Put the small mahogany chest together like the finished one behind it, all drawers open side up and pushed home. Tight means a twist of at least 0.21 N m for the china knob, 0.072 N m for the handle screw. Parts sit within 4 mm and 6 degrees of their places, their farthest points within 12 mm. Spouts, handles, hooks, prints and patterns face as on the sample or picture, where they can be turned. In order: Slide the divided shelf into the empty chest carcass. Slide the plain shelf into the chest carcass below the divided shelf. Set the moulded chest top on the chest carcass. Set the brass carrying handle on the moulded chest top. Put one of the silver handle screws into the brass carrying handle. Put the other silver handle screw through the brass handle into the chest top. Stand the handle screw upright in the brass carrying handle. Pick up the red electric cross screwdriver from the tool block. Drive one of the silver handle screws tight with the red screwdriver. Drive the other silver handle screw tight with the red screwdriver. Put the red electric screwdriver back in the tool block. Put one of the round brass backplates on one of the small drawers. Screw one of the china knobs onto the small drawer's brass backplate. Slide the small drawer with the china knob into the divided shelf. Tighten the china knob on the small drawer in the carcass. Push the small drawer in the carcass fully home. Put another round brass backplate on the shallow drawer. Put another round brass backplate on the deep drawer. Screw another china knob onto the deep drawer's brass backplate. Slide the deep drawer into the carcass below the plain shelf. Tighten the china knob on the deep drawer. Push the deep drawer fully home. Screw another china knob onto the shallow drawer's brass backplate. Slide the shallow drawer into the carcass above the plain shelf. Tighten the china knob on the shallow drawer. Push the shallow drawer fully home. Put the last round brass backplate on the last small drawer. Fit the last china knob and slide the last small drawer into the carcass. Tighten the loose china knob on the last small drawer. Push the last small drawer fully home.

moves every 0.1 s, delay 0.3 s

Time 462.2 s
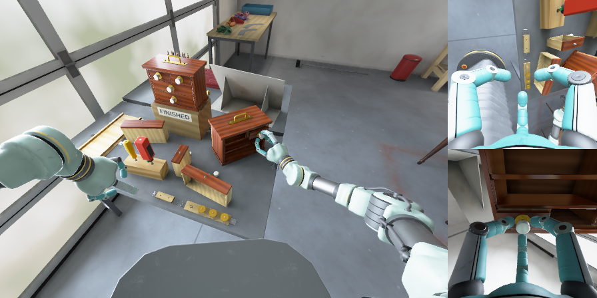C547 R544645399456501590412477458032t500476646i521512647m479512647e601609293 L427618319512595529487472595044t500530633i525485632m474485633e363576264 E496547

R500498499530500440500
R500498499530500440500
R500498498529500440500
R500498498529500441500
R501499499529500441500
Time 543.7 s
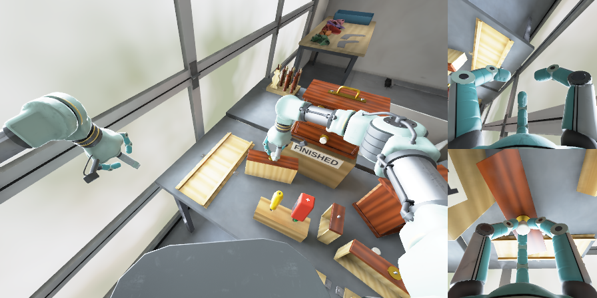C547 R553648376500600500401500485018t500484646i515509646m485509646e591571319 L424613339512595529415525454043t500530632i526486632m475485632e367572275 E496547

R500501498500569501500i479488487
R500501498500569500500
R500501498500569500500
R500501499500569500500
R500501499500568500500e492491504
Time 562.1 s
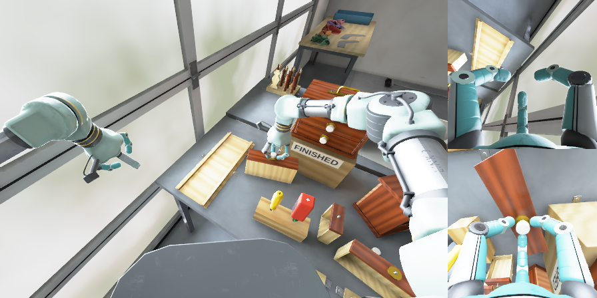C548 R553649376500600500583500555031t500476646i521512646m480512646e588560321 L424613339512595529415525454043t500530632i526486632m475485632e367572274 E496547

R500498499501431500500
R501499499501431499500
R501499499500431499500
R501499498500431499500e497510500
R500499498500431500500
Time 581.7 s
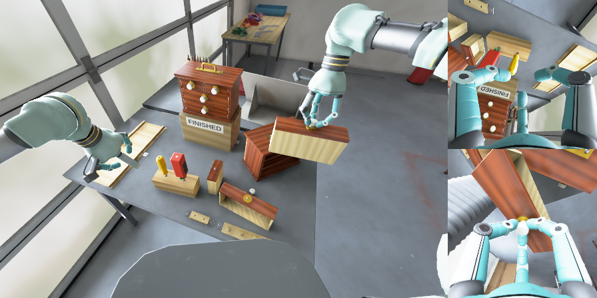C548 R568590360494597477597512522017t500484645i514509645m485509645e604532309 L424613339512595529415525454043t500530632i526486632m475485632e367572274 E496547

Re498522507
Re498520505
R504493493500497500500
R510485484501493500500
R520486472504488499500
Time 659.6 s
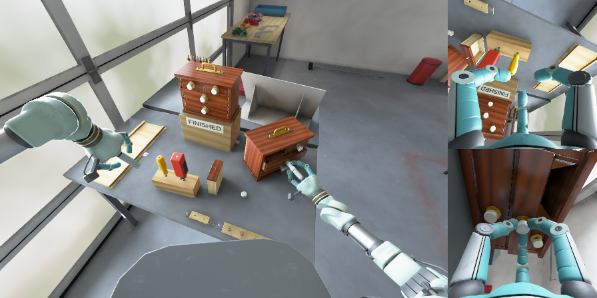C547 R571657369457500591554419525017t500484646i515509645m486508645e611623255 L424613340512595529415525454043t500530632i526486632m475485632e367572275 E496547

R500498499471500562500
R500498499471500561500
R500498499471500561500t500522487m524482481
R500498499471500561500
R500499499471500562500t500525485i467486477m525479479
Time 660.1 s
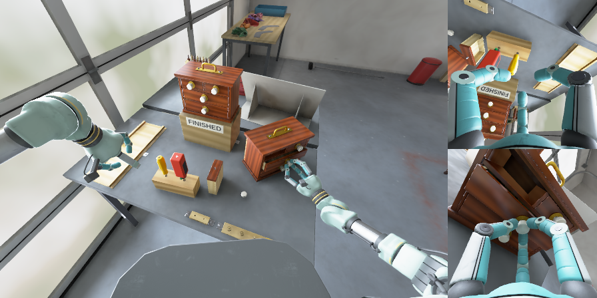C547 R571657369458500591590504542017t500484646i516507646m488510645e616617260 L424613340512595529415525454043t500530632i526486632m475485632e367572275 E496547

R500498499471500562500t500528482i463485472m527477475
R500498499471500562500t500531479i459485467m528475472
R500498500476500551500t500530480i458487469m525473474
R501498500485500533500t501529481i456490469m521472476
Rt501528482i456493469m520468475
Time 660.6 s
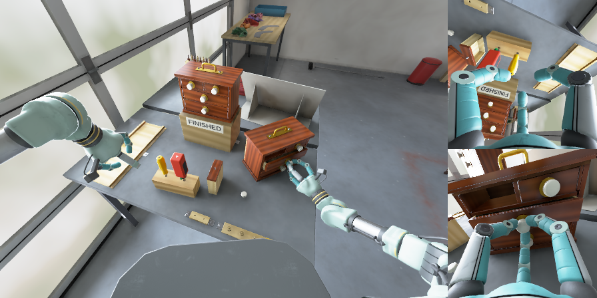C547 R571657369457500590555580526017t500484645i520502646m494512644e619612265 L424613340512595529415525454043t500530632i526486632m475485632e367572275 E496547

Rt501527482i455495469m517466475
Rt501527482i454496469m517465475
Rt502527483m516464475
Rt501521488i461495476m515471481
Rt500508497i486499495m507491495
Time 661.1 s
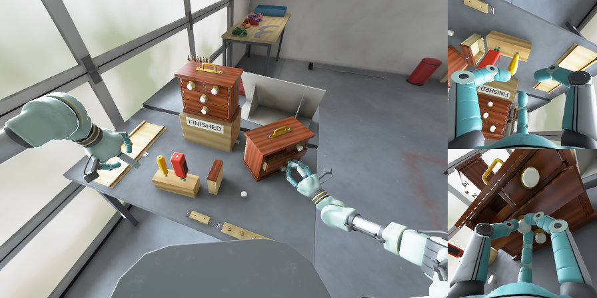C547 R571657369457499590529594515017t500486645i520500645m496515643e619611267 L424613340512595529415525454043t500530632i526486632m475485632e367572275 E496547

Rt500499500i501500500m499500500
Rt500498500i501501500m498501500
Rt500497500i502502500m497500500
Rt500497499i503503500m497500499
Rt500493500i502507500m488499501
Rt500494501i501508501m486500502
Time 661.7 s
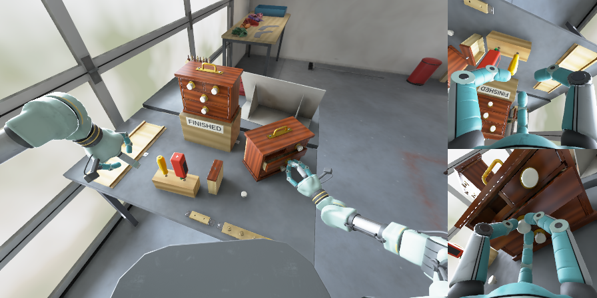C547 R572657369457499590529595514022t500483645i522500645m494518644e619611267 L424613340512595529415525454043t500530632i526486632m475485632e367572275 E496547

Rt500495502i499508501m485496503
Rm493497502
Ri499503501m498497501
Rt500499500i500502500
hold
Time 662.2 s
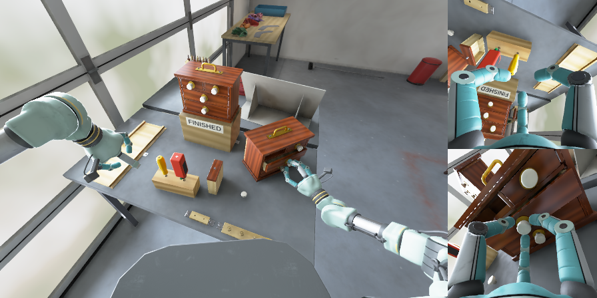C547 R572657369457499590529595514035t500475646i523510646m478515646e619611267 L424613340512595529415525454043t500530632i526486632m475485632e367572275 E496547

Ri500501500
R499499500
R497499506
R494499513
R492499518
R491499519
R492499516
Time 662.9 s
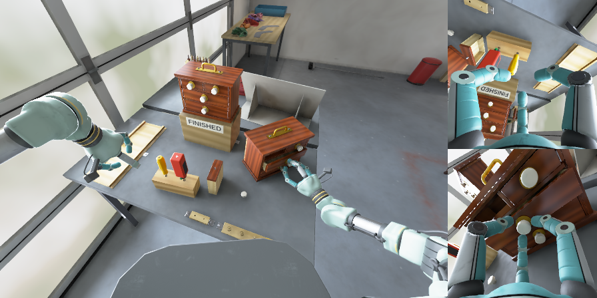C547 R571657370457499590529595514036t500474647i523513647m478513647e618611268 L424613340512595529415525454043t500530632i526486632m475485632e367572275 E496547

R493498512m499500500
hold
hold
R498497502
hold
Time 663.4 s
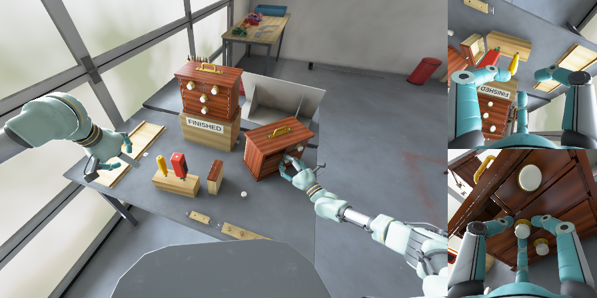C547 R568657377457500590529595514035t500474647i522513646m478513646e614613273 L424613340512595529415525454043t500530632i526486632m475485632e367572275 E496547

hold
Rm499501501
Re496506497
Re494510493
Re492513491
Rt500499500i502501500m498502501e492513491
R502498494t500498500i503502500m497502501 L507503497500503501500
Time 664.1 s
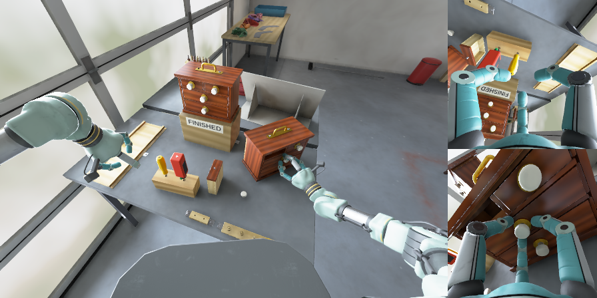C547 R568657377457500590529595514035t500474646i522513646m478513646e614614272 L424613340512595529415525454043t500530632i526486632m475485632e367572275 E496547

R507498482t500497501i503502501 L519509492499508503500
R515498469499500497500t500498500m496502501 L536518486499514505500
R521496460497500491500i500500501m499500500 L552524480498518507500
R525491459493498481500i499499500 L563528476498521508500
R525485463489497471500t500501500m501499499 L568530475498522508500
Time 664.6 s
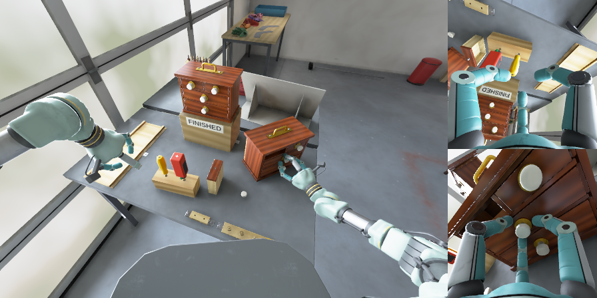C547 R569657374457500590529595514041t500472647i525514647m476514647e615616265 L428615339512595528412523459043t500530632i526486632m475485632e370574278 E496547

R522481469488494467500 L564528477498521507500
R516479473488492469500m501500500 L554525480498518505500
R513479475489491473500 L546521483498515504500e538520526
R515477475490491474500 L544521483498515504500
R522472469488488470500 L551524480498517505500
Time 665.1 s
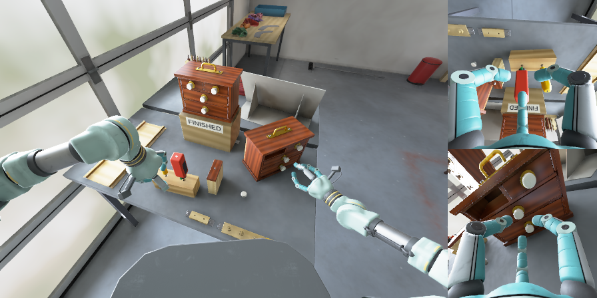C547 R579654360458525587558581504040t500472646i524514647m476514646e627607248 L453627330509597522402512486043t500530632i526486632m475485632e384582293 E496547

R528466464486485466500e537434496 L560527478497519505500
R531463460484483466500e539419501 L563529477497520505500
R530462459484482468500e531421501 L561528478497520504500
R527463460485482472500e521435498 L555526480498518504500
R522464461486482476500e511459493 L550523481498517503500
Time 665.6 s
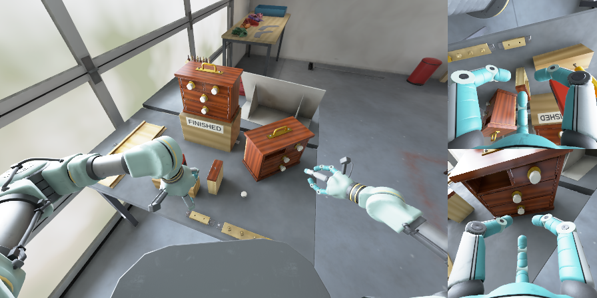C547 R589643345463560571588546506040t500472646i524514647m476514647e637591240 L477639321506599515401504513043t500530632i526486632m475485632e404590304 E496547

R521465462486482479500e505479490 L547522481498516503500
R523463460486481480500e503486488 L551524480497517503500
R527460457484479480500e503486491 L559528478497519503500
R526461458485480482500e503485493 L565533476496521503500
R522467464486482486500e503487497 L568535475496523503500
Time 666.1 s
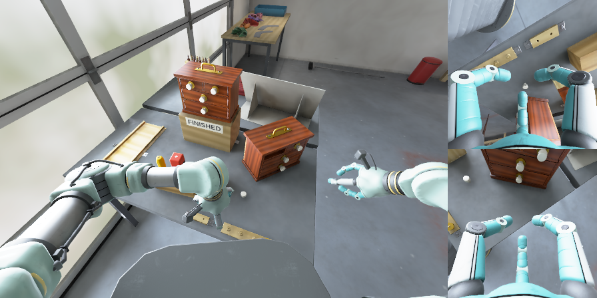C547 R600629329474584548596516524040t500472646i524514647m476514647e642574235 L499650313504599510407500537043t500530632i526486632m475485632e427600308 E496547

R515477474490488491500 L566536475496523503500
R507487486494493495500 L564536476496523503500
R502494494 L555533478497520502500
L543528482497517501500
L527519488498512500500
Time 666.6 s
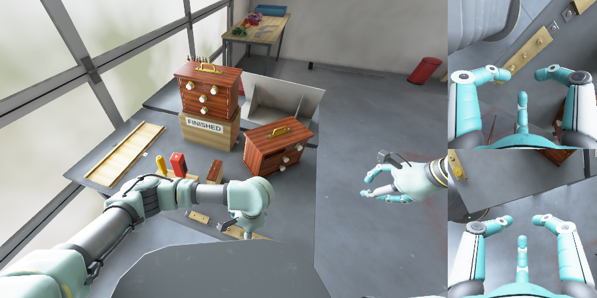C547 R608618315483594528590503544040t500472646i524514647m476514647e642570233 L524664304501600504422499562043t500530632i526486632m475485632e456610302 E496547

L513510494
hold
hold
hold
hold
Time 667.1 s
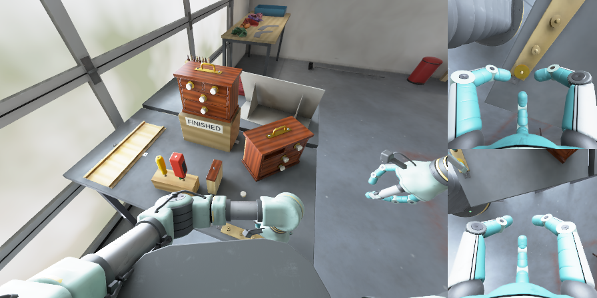C547 R608617315483595527589503545040t500472646i524514647m476514647e642570233 L539673298500600500436500577043t500530632i526486632m475485632e468614295 E496547

hold
hold
hold
L498499499
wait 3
L498507499
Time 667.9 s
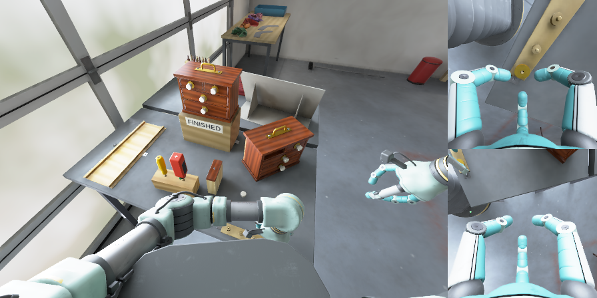C547 R608617315483595527589503545040t500472646i524514647m476514647e642570233 L539674298500600500436500577043t500530632i526486632m475485632e468614295 E496547

L498514499
L497520499e501512488
L498518499
L498512499
L499505499
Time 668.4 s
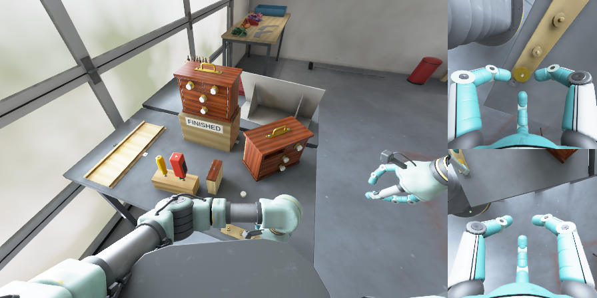C547 R608617315483595527589503545040t500472646i524514647m476514647e642570233 L538678298500600500436500577043t500530632i526486632m475485632e468616294 E496547

hold
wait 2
Lt500495500i497501500m503502500
Lt500494500i496502500m504502500
Lt500495500m504502500
Lt500496500i496502500m504502500
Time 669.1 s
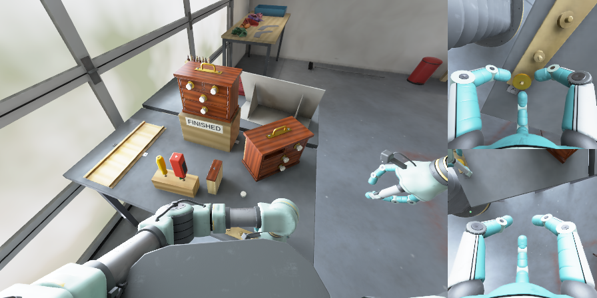C547 R608617315483595527589503545040t500472646i524514647m476514647e642570233 L538681298500600500436500577043t500530632i526486632m475485632e468618292 E496547

Li496502500m504502500
Lt500498500m504502500
Lt500497500i496502500m504502500
Lt500497500m504502500
Lt500497500i500500501m499500500
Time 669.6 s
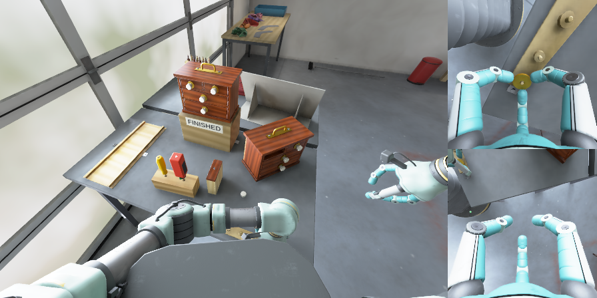C547 R608617315483595527589503545040t500472646i524514647m476514647e642570233 L538681298500600500436500577029t500522633i520489632m481489632e468618292 E496547

Lt500501500i499500500m501501499
Lt500499498i496502498m504503497
Lt500498498i495503497m505503497
Lt500498499i497502498m505502498
hold
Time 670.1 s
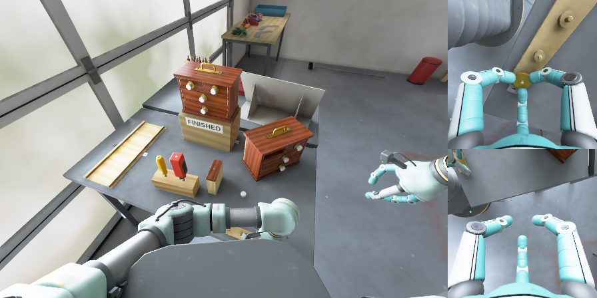C547 R608617315483595527589503545040t500472646i524514647m476514647e642570233 L538681298500600500436500577026t500520633i518489632m482490633e468618292 E496547

hold
L499493499i496502498
L499486499
L499477499
L498471500
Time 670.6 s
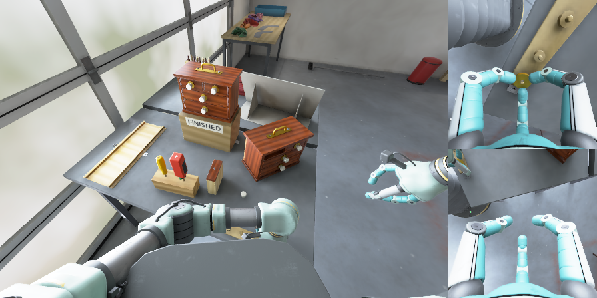C547 R608617315483595527589503545040t500472646i524514647m476514647e642570233 L538681298500600500436500577025t500520632i518490632m482490633e468618292 E496547

L496464504500497500500
L491459510500494500500m505503497
L481455523500488500500
L471454535500484500500t500498498
L462457546500479500500t500497498e468469529
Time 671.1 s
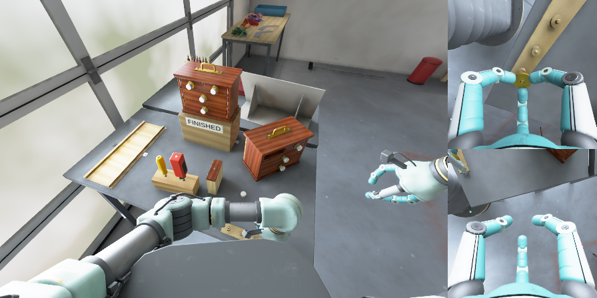C547 R608617315483595527589503545040t500472646i524514647m476514647e642570233 L537669300500600500434500575025t500521632i518490632m482490633e466612298 E496547

L458462551500477500500i495502498
L455468555500476500500m506503497
L455472556500476500500
L454477558500475500500e467478513
L453480558500475500500e470481510
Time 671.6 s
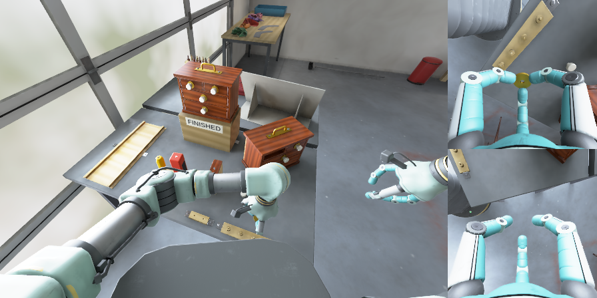C547 R608617314483595527589503545040t500472646i524514647m476514647e642570233 L525654316500600500417500556025t500521632i518490632m482490633e453600309 E496547

L452484559500475500500e474484507
L452486559500475500500e478485506
L454490557501475500500
L457494553501476500500
L464499543501480500500
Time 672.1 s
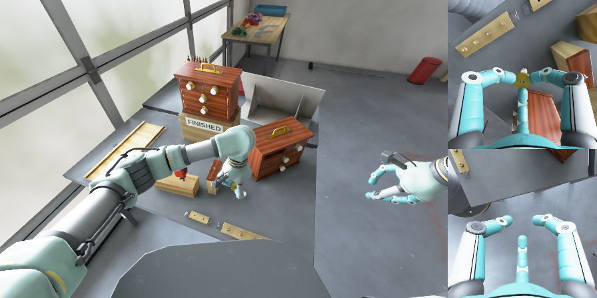C547 R608617314483595527589503545040t500472646i524514647m476514647e642570233 L504645343500600500402500520025t500521632i518490633m482490633e439592313 E496547

L473501532500484500500
L484502518500490500500i495503497m506503496
hold
L497499501
L499498499501500500500
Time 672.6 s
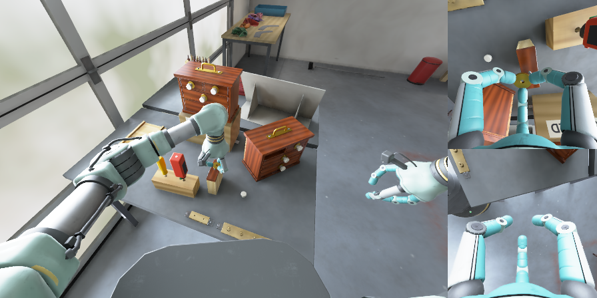C547 R609617314483595527589503545040t500472646i524514647m476514647e642570233 L491644360500600500400500493025t500521632i518490633m482490633e436588314 E496547

hold
hold
L499499498
hold
hold
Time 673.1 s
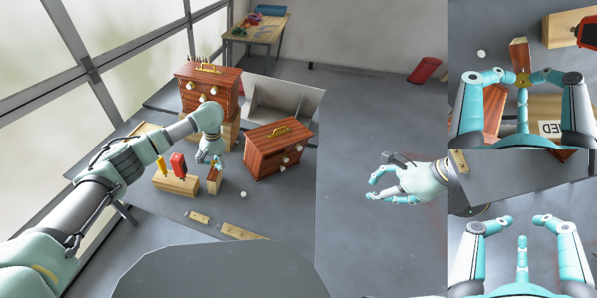C547 R608617314483595527589503545040t500472646i524514647m476514647e642570233 L489645361500600500400500490025t500521632i518490633m482490633e436588315 E496547

hold
L499508499
L500517499
L500520499
L500516499
L499510499
L499507499
L499503499t500497499i494502497m506504496
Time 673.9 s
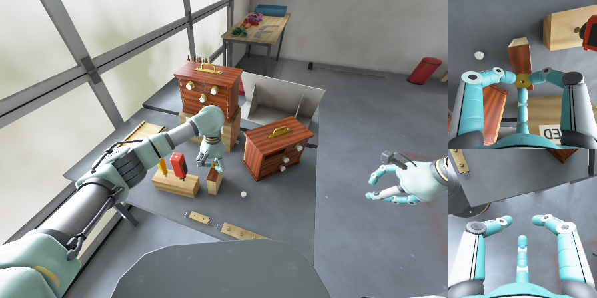C547 R608617314483595527589503545040t500472646i524514647m476514647e642570233 L490650362500600500400500490025t500521632i518490633m482490633e437591313 E496547

hold
hold
hold
hold
L499501499
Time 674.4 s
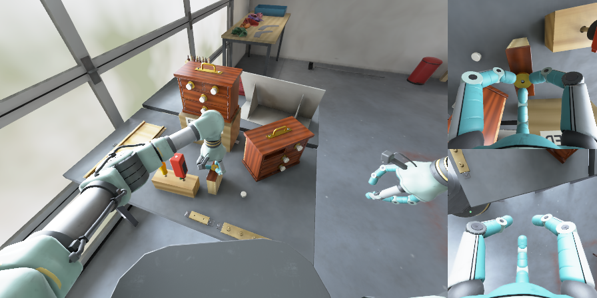C547 R608617314483595527589503545040t500472646i524514647m476514647e642570233 L490653362500600500400500490025t500521633i518490632m482491633e438593313 E496547

L499503499
L499505498
L499505498
hold
hold
hold
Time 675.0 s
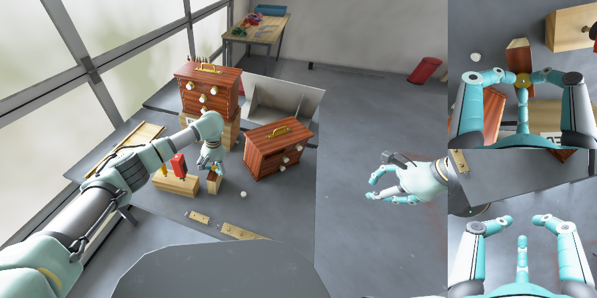C547 R608617314483595527589503545040t500472646i524514647m476514647e642570233 L490654362500600500400500490025t500521633i518490632m482491633e438593312 E496547

Lt500492496i489505493m512507492
Re499505504 L499500499t500485491i481510485m520511484
Lt500481487i476513479m525514478
Ri499499500m501499500e498511503 Lt500482488i477513481m524513479
R493503501502497500500t500503499i496498498m504498498 Lt500491495i488507492m513507492
R484510505506492501500t500506498i491495497m508495497 Lt500501500i500501500m500501500
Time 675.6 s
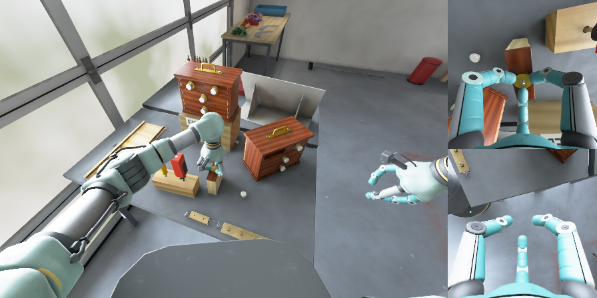C547 R608617314483595527589503545040t500472646i524514647m476514647e642571233 L490655362500600500400500490025t500521633i518490632m482491633e438594313 E496547

R471520508510485503500t500501500i500501500m500500501 Lt500502500i501499500m499499500
R459529509513478504500t500498501i503502501m498501501e494527500 Lt500503500i503498500m497498500
R450535509515472505500 L499491498t500504500i504497500m496497500
R444539511515468504500 L498477498t500507500i507496500m493496500
R441539513514465503500e488534524 L495457496m495496500
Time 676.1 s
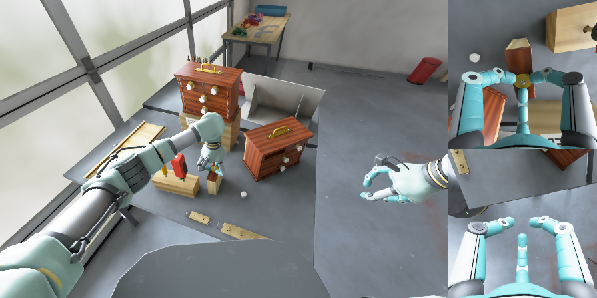C547 R603622317479593531584501554031t500476646i520512646m480512646e641578233 L490655362500600500400500490027t500522633i518490632m481491632e439594312 E496547

R439539516512464501500e483542533 L489442493502500499500
R439538518511464498500e475550542 L482433488503500499500
R438536521509464495500e467556549 L473431482504500498500
R436534522507464492500e459554557 L463436475504500498500
R435532524505465489500e452550564 L454444469505500498500
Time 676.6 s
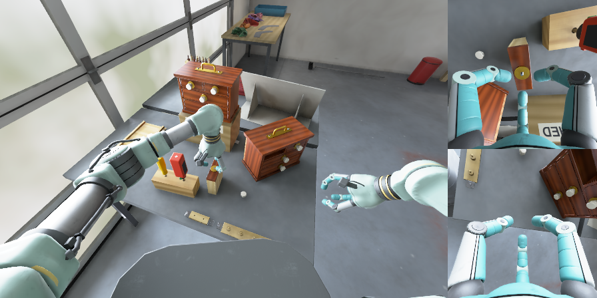C547 R579638322459585533551491586037t500474646i523513646m478513646e635593242 L488641361501600502400501490042t500529633i525485632m475486633e431585315 E496547

R434529524502466485500e445541571 L446456464506500498500
R434527524500468481500 L441468459506500497500
R432525524498470477500 L437480456507500497500
R432524523496474474500 L435489455507500496500e428503453
R435524524495479473500 L434498454507500496500e431511444
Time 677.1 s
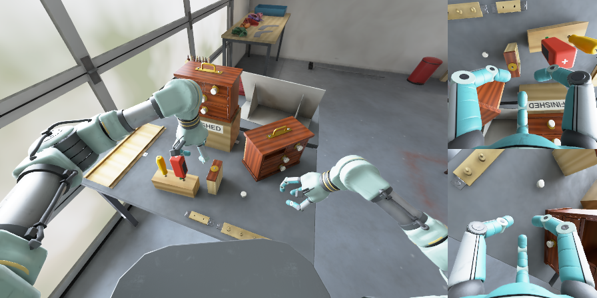C547 R550655333460590515495481598037t500474646i523514646m478513646e616613268 L469617348504599511401505491043t500530633i525485632m475485633e405572310 E496547

R440525524494486473500 L433504454507500496500e434515435
R453525523496494477500 L436507456507500497500e438513429
R468524520498500484500 L439509458507500498500e446510426
R484517514500503492500 L449506464507500498500
R494509507 L460502471506500498500
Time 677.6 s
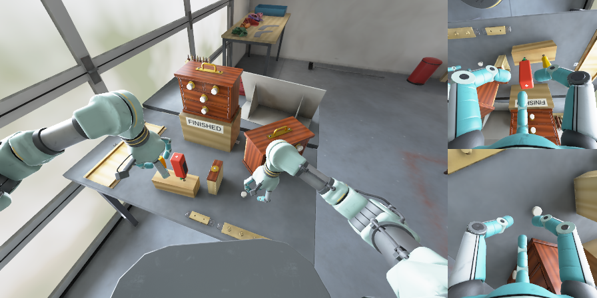C548 R526666343493600500463497593037t500474646i523514646m478513646e584616298 L443616330510597522401512491043t500530633i525485632m475485633e376575286 E496547

L475499481
R501500500 L488498490
hold
R501500500500500500500
hold
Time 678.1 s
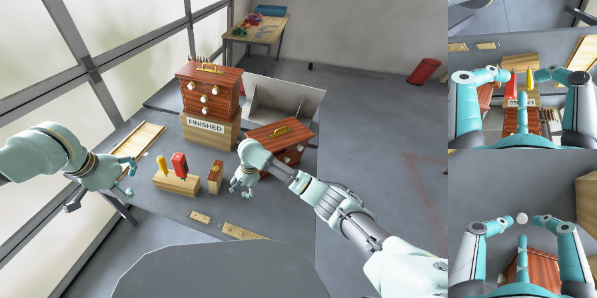C547 R522671347500600500465500594037t500474646i523514646m478513646e575616301 L427617320512595529401515492043t500530633i525485632m475485633e363575264 E496547

hold
hold
hold
hold
hold
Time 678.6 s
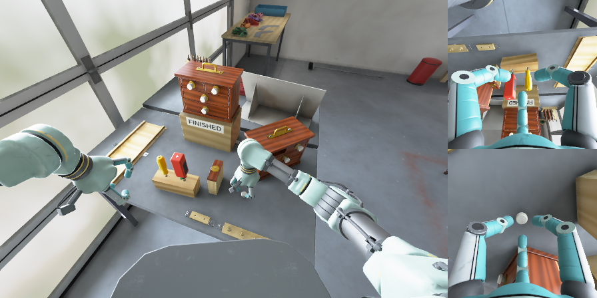C547 R522671347500600500465500594037t500474646i523514646m478513646e575617301 L426617320512595529401515492043t500530633i525485632m475485633e363575263 E496547

R502499500 L502499500
L503499499
L503499499
hold
hold
hold
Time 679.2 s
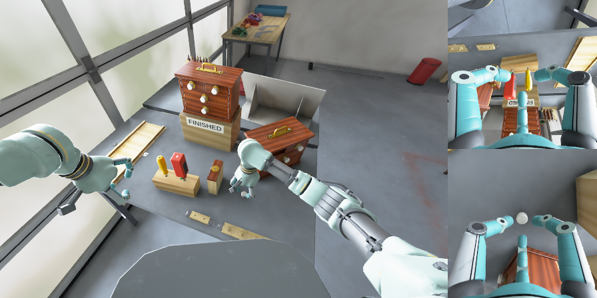C547 R522671347500600500465500594037t500474646i523514646m478513646e575616301 L426617320512595529401515492043t500530633i525485632m475485633e363575264 E496547

R501508499
R501517498
R501523498
R501521498
R501514498
hold
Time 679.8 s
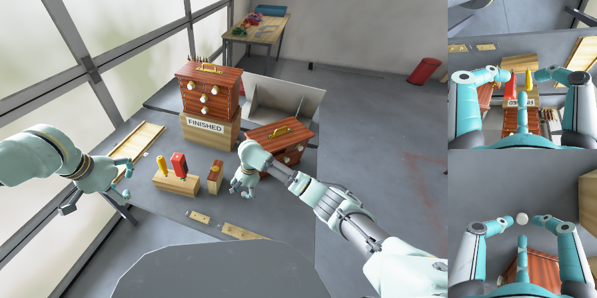C547 R522675347500600500465500594037t500474646i523514646m478513646e574618300 L427618320512595529401515492043t500530633i525485632m475485633e363575264 E496547

hold
hold
hold
Rt500508500i493496500m506496500
R500499499t500512500i490494500m510494500
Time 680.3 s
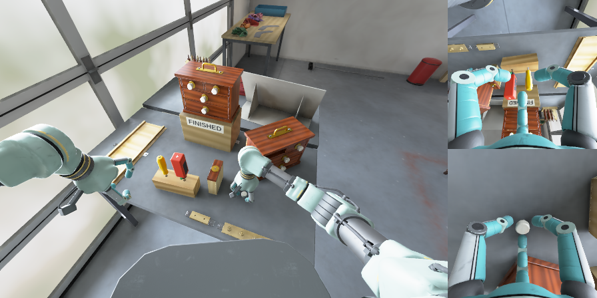C547 R522680347500600500465500594037t500474646i523514646m478513646e573620298 L427618320512595529401515492043t500530633i525485632m475485633e363575264 E496547

Ri490494500
Rt500508497i490494496m510494496
Rt500516491i479488487m520488487
Rt500524485i471483477m529483477
Rt500522487i472484479m528485480
Rt500523486i471482477m529484478
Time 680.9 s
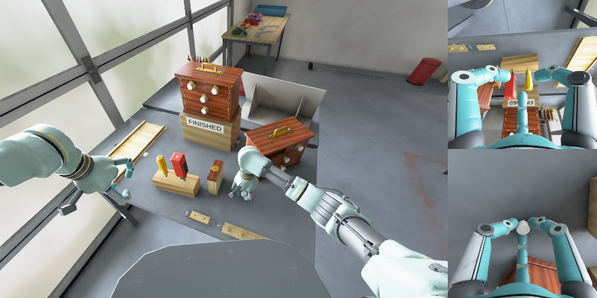C547 R522680347500600500465500594019t500483646i515509647m485508646e573620298 L427618320512595529401515492043t500530633i525485632m475485633e363575264 E496547

Rt500525484i469481474m531483475
Rt500526483i468480473m533483474
Ri467480472m533483473
Ri467480471m534482472
Rt500526483
Ri467479471
